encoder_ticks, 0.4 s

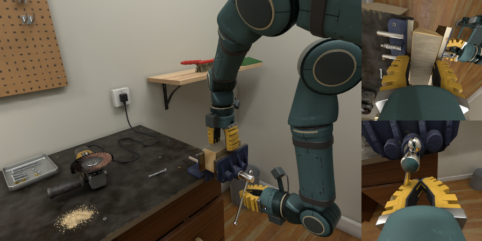R joints -27 92 -17 107 26 -87 4, 559 -21 787, 98 0 -21, 0 -100 -1, 0. L joints -10 67 12 69 -38 56 -50, 645 -20 928, 0 0 -100, -100 0 0, 42. Torso joints 161. Camera 242 464 1225, 73 -60 -32, -65 -75 -9
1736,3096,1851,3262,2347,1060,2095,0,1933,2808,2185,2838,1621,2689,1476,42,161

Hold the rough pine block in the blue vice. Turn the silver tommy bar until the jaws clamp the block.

1672,3025,1908,3280,2412,1099,2025,0,1934,2809,2185,2837,1621,2690,1475,33,161
